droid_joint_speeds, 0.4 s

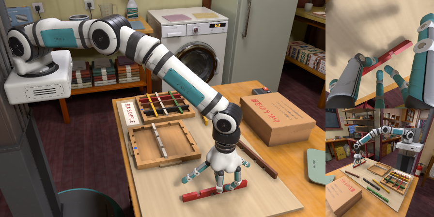R joints 41 73 50 2 55 47, 607 -463 55, 3 0 -100, 3 -100 0, 25, tips 0 -20 146, 113 -36 129, 12 16 146, -12 17 146, -113 -37 129. Torso joints 784. Base. Camera 277 -1018 710, 21 83 -51, 97 -25 -1

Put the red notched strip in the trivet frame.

[0.00, 0.08, -0.07, 0.00, -0.02, 0.00, 0.89, 0.000, 0.010, 0.000, 0.000, 0.000, 0.000, -0.005, -0.010, 0.000, 0.005, -0.008, 0.000, 0.000, 0.000, 0.000, 0.000, 0.000, 0.000, 0.000]
